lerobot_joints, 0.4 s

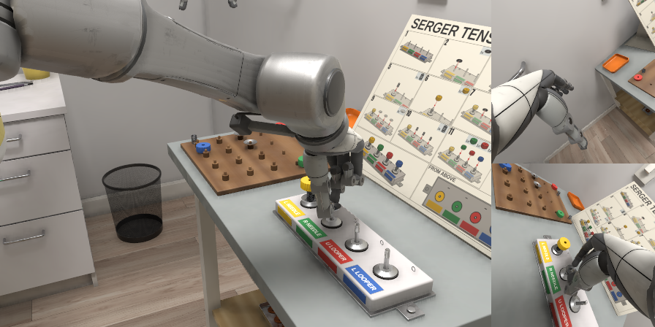R joints 100 84 -110 115 100 -27 -8, 634 -328 872, 10 -5 -99, 64 77 2, 8, tips 17 34 122, 18 68 123, 7 48 70, -11 46 62. L joints 62 77 -23 123 79 -98 55, 584 338 1087, 0 0 -100, -100 0 0, 104, tips 9 10 133, 25 -112 135, 6 -113 135, -11 -113 131. Torso joints 571. Base. Camera 381 -900 1222, 20 89 -41, 97 -24 -4
{"right_j1.pos": 99.8, "right_j2.pos": 84.4, "right_j3.pos": -110.1, "right_j4.pos": 115.1, "right_j5.pos": 100.1, "right_j6.pos": -27.2, "right_j7.pos": -7.8, "right_grip.pos": 8, "right_thumb_x.pos": 16.9, "right_thumb_y.pos": 33.7, "right_thumb_z.pos": 121.9, "right_index_x.pos": 18.1, "right_index_y.pos": 68.5, "right_index_z.pos": 123.1, "right_middle_x.pos": 6.9, "right_middle_y.pos": 47.5, "right_middle_z.pos": 69.6, "right_ring_x.pos": -11.4, "right_ring_y.pos": 45.6, "right_ring_z.pos": 62.2, "left_j1.pos": 62.1, "left_j2.pos": 77.1, "left_j3.pos": -23.3, "left_j4.pos": 123.1, "left_j5.pos": 78.5, "left_j6.pos": -98.0, "left_j7.pos": 54.9, "left_grip.pos": 100, "left_thumb_x.pos": 8.8, "left_thumb_y.pos": 10.0, "left_thumb_z.pos": 133.1, "left_index_x.pos": 24.9, "left_index_y.pos": -112.4, "left_index_z.pos": 134.9, "left_middle_x.pos": 6.5, "left_middle_y.pos": -112.6, "left_middle_z.pos": 135.3, "left_ring_x.pos": -11.3, "left_ring_y.pos": -113.3, "left_ring_z.pos": 131.3, "t1.pos": 571.3, "forward.pos": 0.0, "left.pos": 0.0, "turn_left.pos": 0.0}

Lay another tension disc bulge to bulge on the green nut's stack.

{"right_j1.pos": 98.9, "right_j2.pos": 84.1, "right_j3.pos": -110.4, "right_j4.pos": 115.1, "right_j5.pos": 99.0, "right_j6.pos": -26.2, "right_j7.pos": -7.3, "right_grip.pos": 0, "right_thumb_x.pos": 16.9, "right_thumb_y.pos": 37.3, "right_thumb_z.pos": 120.7, "right_index_x.pos": 18.5, "right_index_y.pos": 64.5, "right_index_z.pos": 121.7, "right_middle_x.pos": 6.9, "right_middle_y.pos": 47.6, "right_middle_z.pos": 69.6, "right_ring_x.pos": -10.9, "right_ring_y.pos": 45.2, "right_ring_z.pos": 62.5, "left_j1.pos": 62.1, "left_j2.pos": 77.1, "left_j3.pos": -23.3, "left_j4.pos": 123.1, "left_j5.pos": 78.5, "left_j6.pos": -98.0, "left_j7.pos": 54.9, "left_grip.pos": 100, "left_thumb_x.pos": 8.8, "left_thumb_y.pos": 10.0, "left_thumb_z.pos": 133.1, "left_index_x.pos": 24.9, "left_index_y.pos": -112.4, "left_index_z.pos": 134.9, "left_middle_x.pos": 6.5, "left_middle_y.pos": -112.6, "left_middle_z.pos": 135.3, "left_ring_x.pos": -11.3, "left_ring_y.pos": -113.3, "left_ring_z.pos": 131.3, "t1.pos": 571.2, "forward.pos": 0.1, "left.pos": -0.1, "turn_left.pos": 0.0}
